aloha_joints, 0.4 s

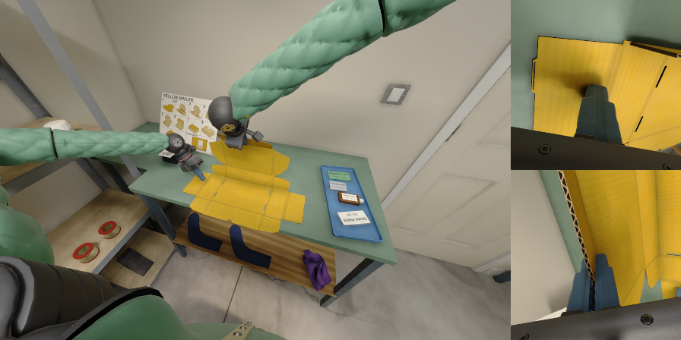R joints 128 -3 -119 111 -103 64 28, 661 233 1095, 63 0 -78, -78 1 -63, 2. L joints 99 77 -122 109 113 -56 18, 638 456 855, 0 -47 -88, -1 -88 47, 0. Torso joints 679. Base. Head 17 41. Camera 139 31 1445, 71 22 -67, 29 -96 0
[1.736, 1.350, -2.123, 1.900, 1.975, -0.975, 0.307, 0.00, 2.225, -0.047, -2.074, 1.930, -1.795, 1.119, 0.481, 0.02, 0.679, 0.000, 0.000, 0.000, 0.299, 0.721]

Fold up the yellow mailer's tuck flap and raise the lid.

[1.729, 1.343, -2.129, 1.896, 1.967, -0.969, 0.311, 0.00, 2.272, -0.186, -2.069, 2.123, -1.958, 1.265, 0.845, 0.00, 0.677, 0.000, 0.000, 0.000, 0.300, 0.721]
